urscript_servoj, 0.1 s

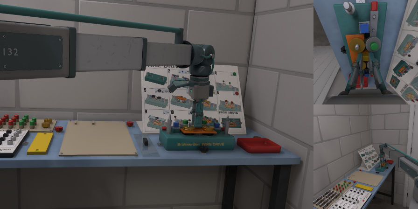R joints 50 90 194 194 0 -86 40, 605 -662 77, 5 -5 -100, 100 0 5, 15. Torso joints 679. Base. Camera -416 -306 331, 96 -20 -19, -19 -98 6
servoj([0.8749, 1.5719, 0.194, 0.194, 0.0077, -1.5030, 0.6953])
rq_move(215)
set_torso([0.679])
set_base([0.000, 0.000, 0.0000])

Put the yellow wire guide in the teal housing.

servoj([0.8713, 1.5698, 0.202, 0.202, -0.0044, -1.5652, 0.6986])
rq_move(230)
